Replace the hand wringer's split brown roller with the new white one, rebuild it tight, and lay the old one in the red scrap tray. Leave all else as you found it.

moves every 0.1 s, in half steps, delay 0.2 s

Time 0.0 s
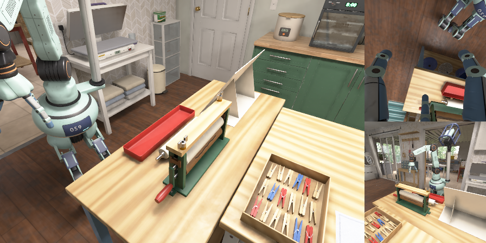C536 R382599388500600500573500568142t500418647i571541647m429541647e365508469

hold
R500496500
R500484500e500486500
R500470500e498470500
R502458498e498460500
R502450498e498458502
R500450500e498458502
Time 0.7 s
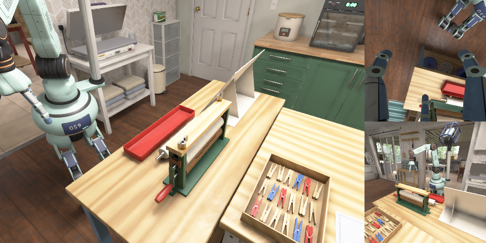C536 R382592388500600500573500568142t500418647i571541647m429541647e365503469

R500454500e498458502
R502460500e500458500
R502460500e500456498
R500460498e500454498
R500460498500500498500e498452498
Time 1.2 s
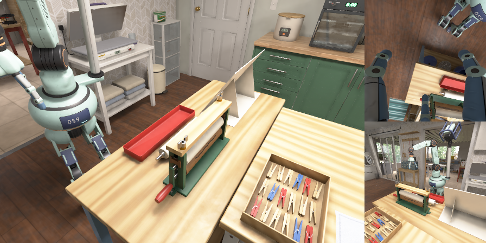C536 R382580388500600500573500569142t500418647i571541647m429541647e365491470

R500460500e498452500
R500460500e500452498
R500464500e499452496
R500476500500500502500e500454492
R498490502e501468494
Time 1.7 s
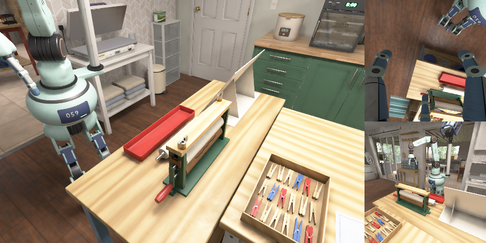C536 R382568388501600500573499569142t500418647i571541647m429541647e364478469

R498500502
R497504503
hold
hold
hold
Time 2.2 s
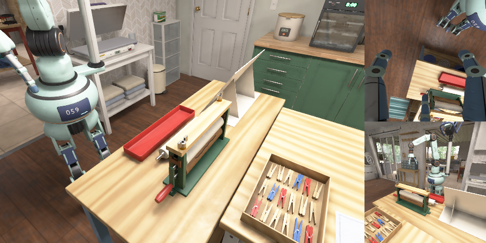C536 R382568389501600500573500568142t500418647i571541647m429541647e364474468

B504500502
B514501507
B526503514
B539504520
B549505525
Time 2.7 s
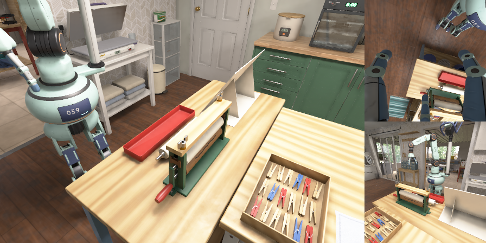C536 R387567386501600500571500570142t500418647i571541647m429541647e369474465

B556506529
B560506531
B562506532
B560506531
B555506528
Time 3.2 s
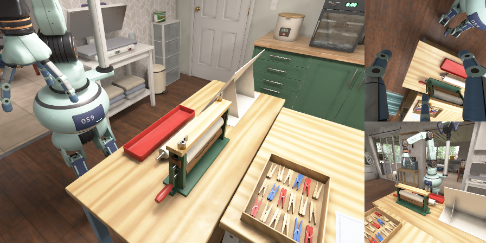C536 R422568370501600500563500577142t500418647i571541647m429541647e395474446

B548505525
R499498504500500500500 B537504520
B525503514
B511501506
hold
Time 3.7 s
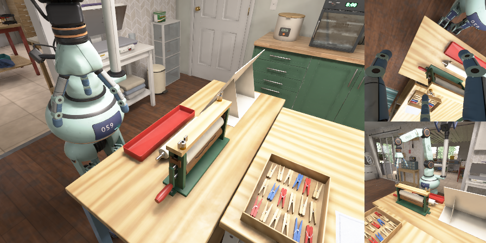C536 R451568360500600500556500583142t500418647i571541647m429541647e416474434

R492496502
hold
hold
hold
hold
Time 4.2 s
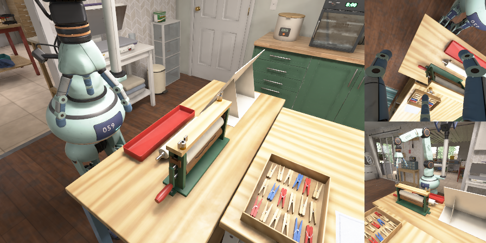C536 R451567360500600500556500583142t500418647i571541647m429541647e416474434

hold
hold
hold
hold
hold
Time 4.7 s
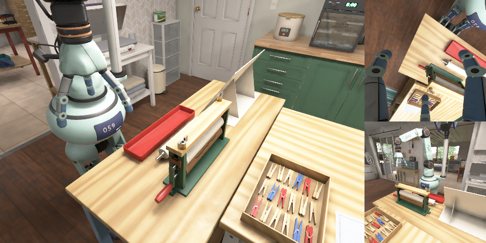C536 R451567360500600500556500583142t500418647i571541647m429541647e416474434

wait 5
R510488508500512500500t500508500i493496500m507496500
R522478518500528500500t500512500i490494500m510494500
R539478530500548500500t500511500i491495500m509495500
R554484542500564500500t500508499i491495499m509495499
R559492545500570500500t500506500i491495500m509495500
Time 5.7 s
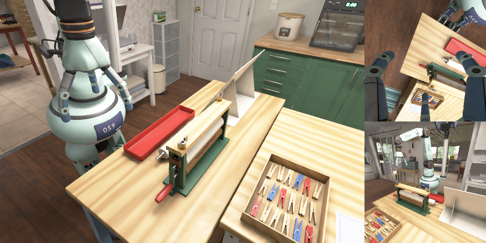C536 R454564363500600500568500573128t500428647i562536647m438536647e416474437

R559498547502572500500t500505500i491495500m509495500
R559502547502572498500t500506500i490494500m510494500
R561504546500572498500t500507500i490494500m510494500
R561506548500572498500t500508500i490494500m510494500
R561508548502574498500t500508500i491495499m509495499
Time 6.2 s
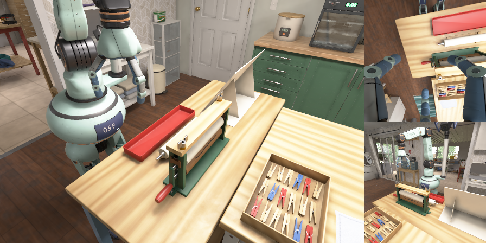C536 R470563375500600500599500515099t500438647i548528647m452528647e417473439

R561510548502574498500t500508500i496498500m504498500
R563512548502572500500t500508500i497498500m503498500
R564512550502572500500t500508500i498499500m502499500
R564514550502572498500t500502500i494496499m506496499
R564516552500572498500t500509498i484491496m516491496
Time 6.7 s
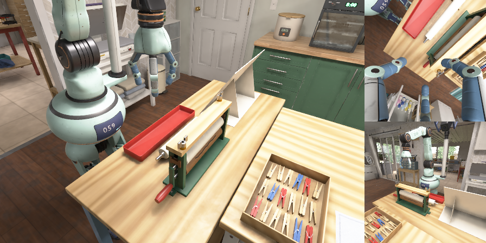C536 R488566389499600500586501449076t500451647i539522647m461522647e423475438

R567518553500574498500t500504499i496498499m504498499
R569520553502574498500t500511499i492496498m508496498
R571522552502572498500t500498501i509505502m491505502
R573526556500572498500
R576530559500572498500t500495500
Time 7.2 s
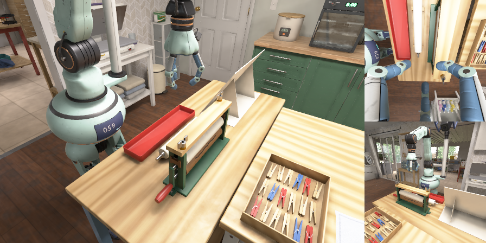C536 R506571403500600500534500406053t500462646i528517644m472517644e433477437

R577536561502570498500
R576542559502560498500
R566548551502540498500
R554552542502524498500
R532544524
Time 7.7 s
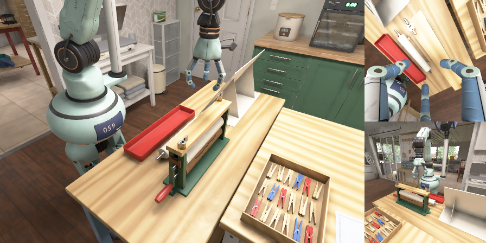C536 R526580420500600500474500404070t500457646i537521646m463521646e450485438

R515534511
R503518503500500500500
R500506500
hold
R500500500
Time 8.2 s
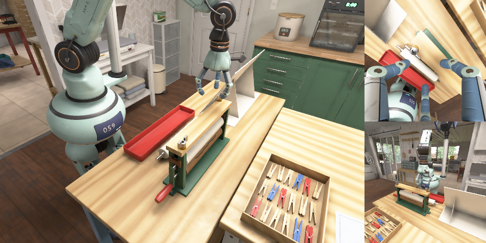C536 R532589424500600500467500406070t500457646i537521646m463521646e455488438

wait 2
R499518506
R500536510
R502540508
R500532500
R496518482
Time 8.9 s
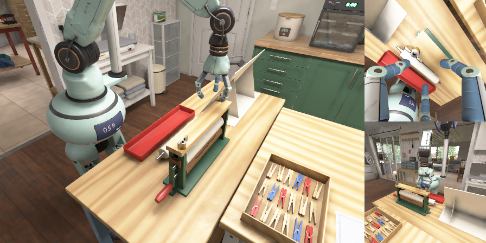C536 R532595426500600500467500406070t500457646i537521646m463521646e458490438

R496506464
R512500461
R530500467
R542500487
R546500504500500500500
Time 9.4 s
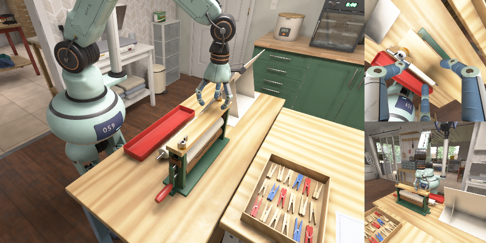C536 R535598419500600500467500406071t500456646i537521646m463521646e461492435

R536500525
R521500541
R499500545t500497501
R480500539t500496501
R464500524
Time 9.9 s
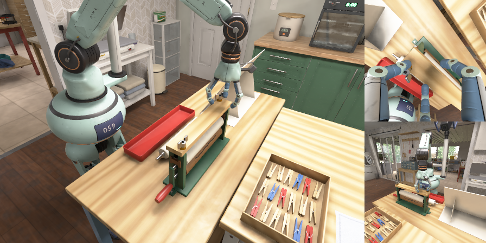C536 R541598425499600500467500406069t500459646i537521646m463521646e465495437

R456498505t500497500
R460498484
R471498467
R491500457t500502500
R511500457t500504500
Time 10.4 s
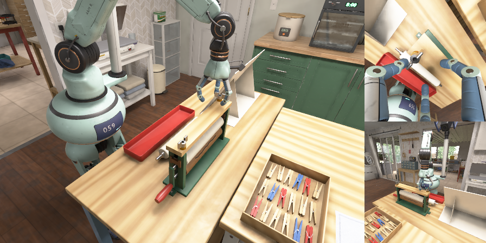C536 R532597425500600500467500406073t500452646i537521646m463521646e458490438

R532500469t500505500
R546500484t500506500
R546502506
R538500527
R519500541t500498500
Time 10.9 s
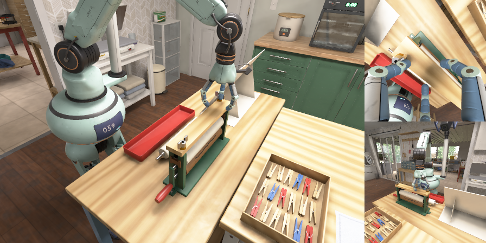C536 R540597419499600501468500405068t500460646i537521646m463521646e464495435

R497500546t500496500
R477500538
R464500524t500496500
R458498503t500496500
R459498482
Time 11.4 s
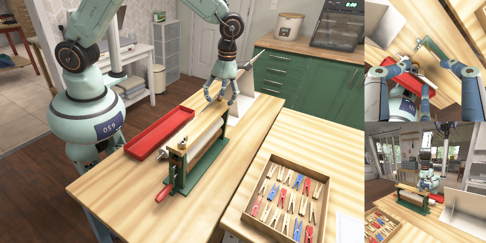C536 R538597428500600500467500406070t500457646i537521646m463521646e462493439

R474500465
R493500457
R514500460t500504499
R532500467t500505499
R546498486t500505500
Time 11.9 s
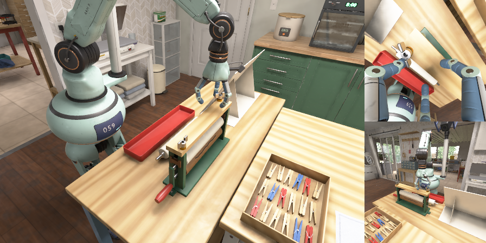C536 R533597420499600501468500405073t500453646i537521646m463521646e459491436

R549502508t500502500
R537502529
R519500543
R495500544t500497501
R475500538t500496501
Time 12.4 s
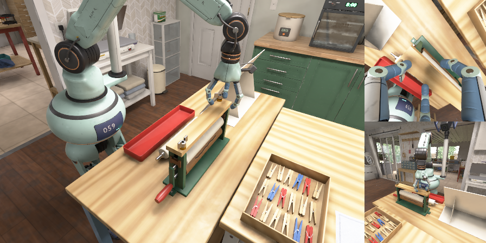C536 R542597423499600500467500406068t500460645i537521646m463521646e465496437

R461500521t500496501
R457498501
R463498479t500498500
R474500465
R493500459t500502500
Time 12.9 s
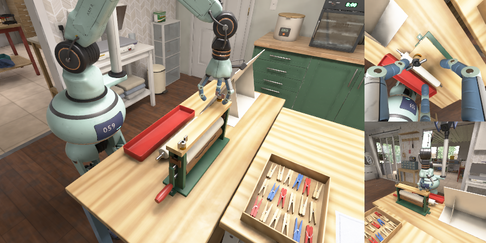C536 R533597426500600500467500406072t500453647i537521646m463521646e459490438

R514500458t500504500
R533500471t500506500
R548498486t500506499
R547502508
R537502529t500499500
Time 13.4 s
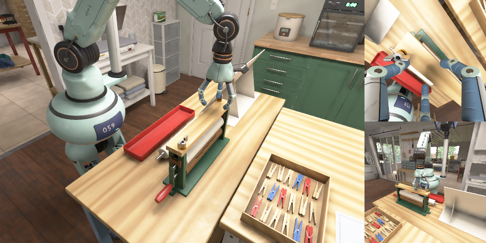C536 R537596418499600501468500405069t500459646i537521646m463521646e462494435

R516500544
R496500546t500496501
R475500536t500495501
R461500519
R457498499t500497500
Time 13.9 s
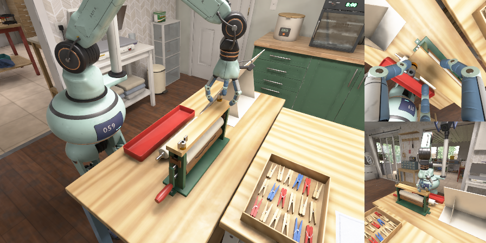C536 R538597428500600500467500406070t500457646i537521646m463521646e463494438

R462498486
R486500503
R514500526t500499500i496498494m504498494
R531506532t500499500
R536510525i497498494m503498494
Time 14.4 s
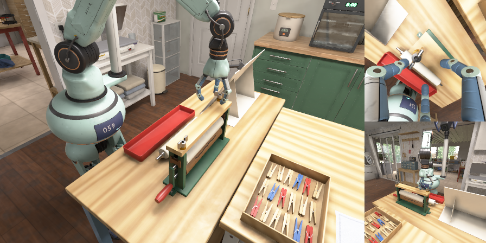C536 R535597430500600500467500406068t500454646i534520643m465520643e459490439

R530508514i497498494m503498494
R518504508t500504500i497498500m503498500
R507502505t500514498i489494497m511494497
Rt500507495i499500498m501500498
Rt500503494
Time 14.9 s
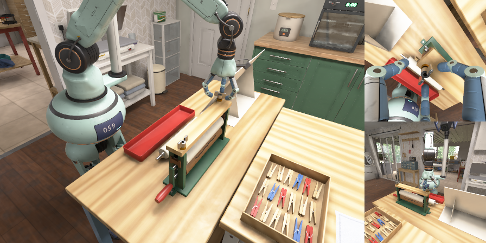C536 R540598433499600500467500406056t500459646i529516638m471516638e464494441

Rt500499495
Rt500503494
Rt500507498i492495497m508495497
Rt500501500i495497497m505497497
R500504498500504500500t500510495i491495497m509495497
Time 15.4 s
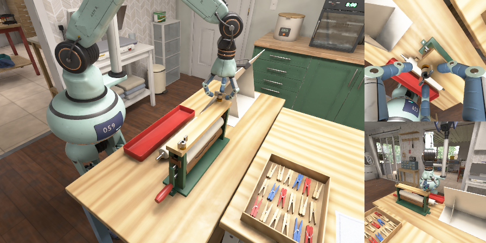C536 R540598433500600500467500406050t500466637i528516635m472516635e464494441

R500506498500510500500i489494499m511494499
R500508498500512500500t500508496i489493500m511493500
R500508498500510500500t500504499i495497500m505497500
R500508498500506500500t500507500i495497499m504497499
R500506500t500501499i498498498m502498498
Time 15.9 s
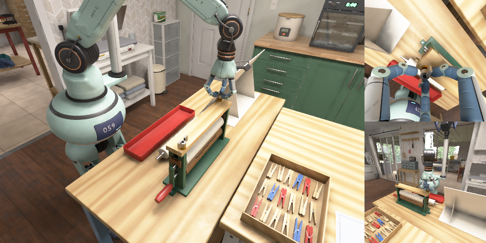C536 R540600433500600500460500408023t500476633i515509633m485509633e465495440

R500504502t500504497i492495494m508495494
Rt500508494i486492489m514492489
Rt500512493i482489485m518489485
hold
hold
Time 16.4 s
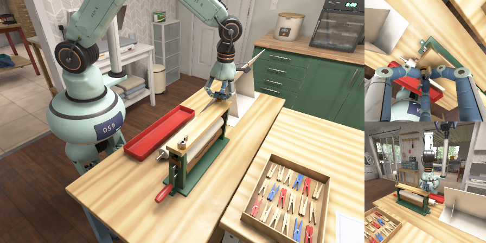C536 R540601432499600500459500409013t500482630i511507631m489507631e465495440

hold
Rt500509494
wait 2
R503500503500480498500
R503500503500458498500
R503498503500432500500
R503498503500408500500
R503500503500398500500
R503500503500394500500
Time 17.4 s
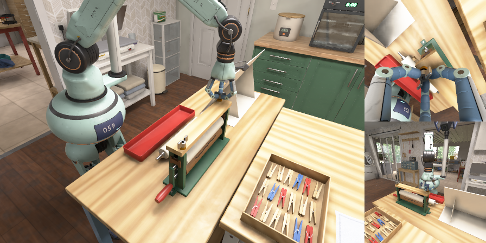C536 R540601432500600500496500400013t500482630i511507631m488507631e465495440

R503500503500394500500
R501498504500394500500
R501498504500396500500i485491486m518492486
R501498504500396500500
R499498504500400500500
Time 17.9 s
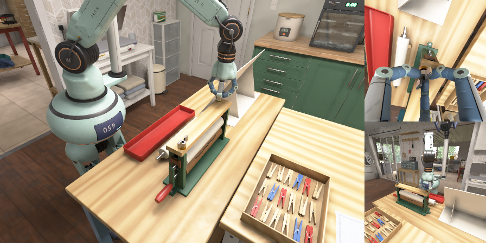C536 R541601433500600500581500442013t500482630i510507631m488506631e465495441

R498500502500406502500
R500500502500424502500
R500500502500448500500
R498492500500474500500
R498488500
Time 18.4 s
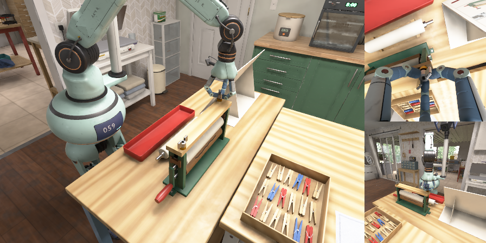C536 R541601433500600500598500520013t500482630i511507631m488506631e465495441

R500490500500498500500
hold
hold
hold
hold
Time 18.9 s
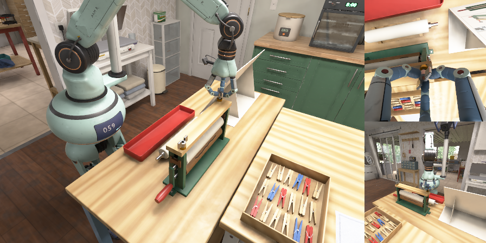C536 R541599433500600500596500528013t500482630i511507631m488506631e465495441

R500482502
R499462506500498500500
R498446521500492500500
R494444540500486500500
R493456565500476500500
R492474586500466500500
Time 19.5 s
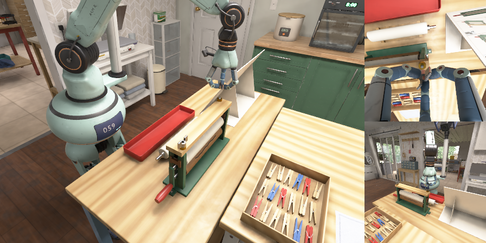C536 R541588438500600500594500533013t500482630i511507631m488506631e461491443

R491494600500462500500
R490512604500462500500t500508495i484491486m518493486
R489526601500464502500
R488536599502464502500
R490544594502466500500
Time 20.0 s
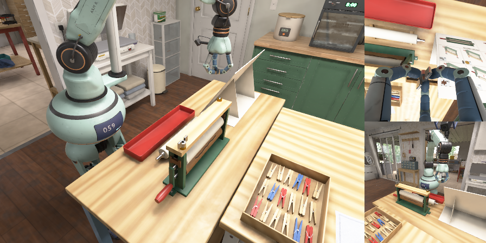C536 R538588464500600499578501563013t500482630i511506631m488506631e459490453

R491548594502466500500
R491554592502468500500
R492560588502470500500
R491564584500474500500
R492568579500476500500
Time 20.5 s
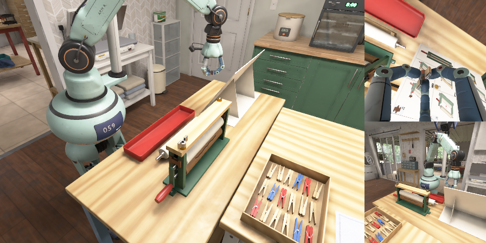C536 R535602489500600500555500584013t500482630i511506631m488506631e464495465

R492572575502478500500
R493576571502480500500
R493582565502484500500
R494588559502486500500
R494592548
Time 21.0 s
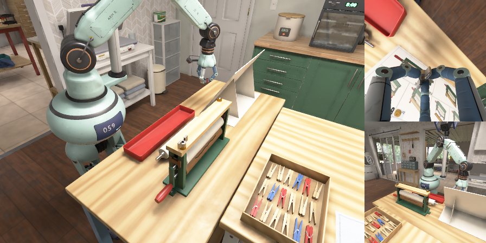C536 R533622510499600500538501593013t500482630i511506631m488506631e472507477

R496592538502496498500
R497584525
R499570515
R501550506
R500532500
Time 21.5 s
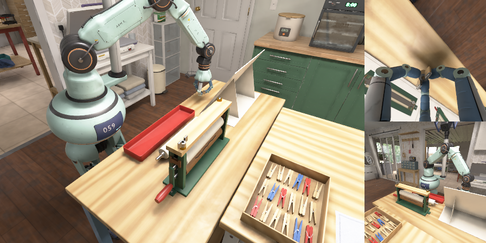C536 R532646519500600500533500594013t500482630i511506631m488506631e479522486

R500522498
R500516500t500507496i487493489m514495489
R500510500t500502499i495497497m505498497
R500504500500498500500t500499500i501500500m499500500
Rt500497500i503502500m497502500
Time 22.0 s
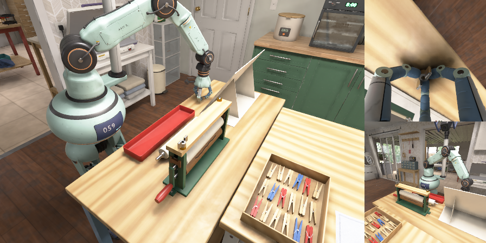C536 R532652519500600500533500594014t500481630i511506631m488506631e481526487

Rt500495501i504503500m496503500
Rt500488501i513507500m488508500
Rt500492502i511506501m490506501
Rt500497501
R500496500
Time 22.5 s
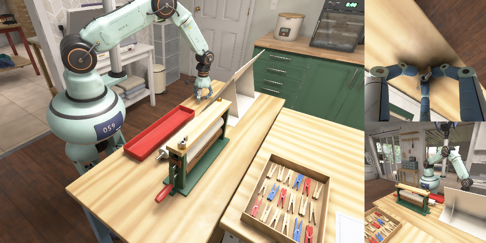C536 R532652519500600500532500595037t500471632i522512632m478512631e481526487

R500480500
R500464500t500496502i508505506m492505506
R499448494500504500500t500491510i513508514m486508514
R495436487500510500500t500488512
R492428463500524500500t500491509
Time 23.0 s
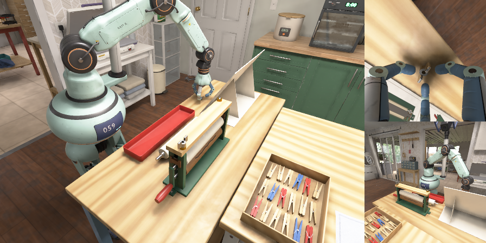C536 R532645519500600501534499594054t500467636i531518639m469518639e479521486

R487428437498540502500
R481436422498552502500t500497502
R482442414500558500500t500499500
R481448410500560500500t500499500
R478452407498562502500
